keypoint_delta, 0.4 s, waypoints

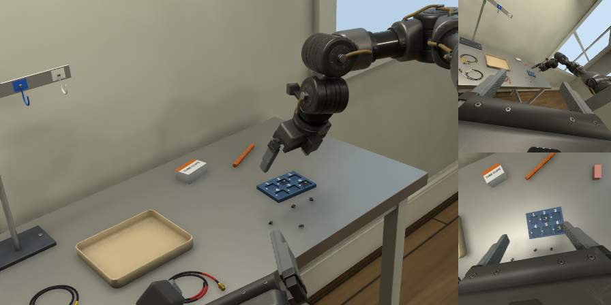R 87 580 1113, -33 84 43, 81 2 59, 110. L -28 361 457, -6 7 100, 91 -40 8, 110. Camera 684, -3 45 89, 100 7 0

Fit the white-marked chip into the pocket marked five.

R509504507504503508510499499 L500500500
